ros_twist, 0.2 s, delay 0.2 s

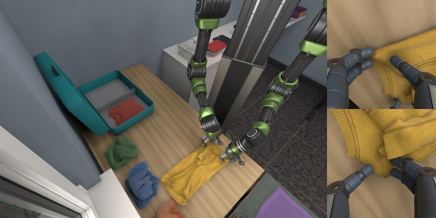R 316 -1 19, 5 -5 -100, 74 -67 7, 29, tips 0 -23 146, 12 23 147, -12 22 147. L 369 127 19, 1 -2 -100, 58 -81 2, 29, tips 0 23 145, 12 -22 147, -12 -23 147. Base. Camera 909 -42 942, -58 -27 -77, -46 89 3

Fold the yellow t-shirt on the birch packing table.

right_twist: {linear: {x: 0.010, y: -0.011, z: 0.001}, angular: {x: 0.00, y: 0.00, z: 0.00}}
right_gripper: {position: 0.022}
right_thumb: {thumb_x: 0.000, thumb_y: 0.038, thumb_z: -0.011}
right_index: {index_x: 0.000, index_y: -0.023, index_z: -0.007}
right_middle: {middle_x: 0.000, middle_y: -0.027, middle_z: -0.008}
left_twist: {linear: {x: 0.008, y: -0.012, z: 0.003}, angular: {x: 0.00, y: 0.00, z: 0.00}}
left_gripper: {position: 0.022}
left_thumb: {thumb_x: 0.000, thumb_y: -0.037, thumb_z: -0.012}
left_index: {index_x: 0.000, index_y: 0.026, index_z: -0.007}
left_middle: {middle_x: 0.000, middle_y: 0.030, middle_z: -0.007}
cmd_vel: {linear: {x: 0.000, y: 0.000}, angular: {z: 0.00}}
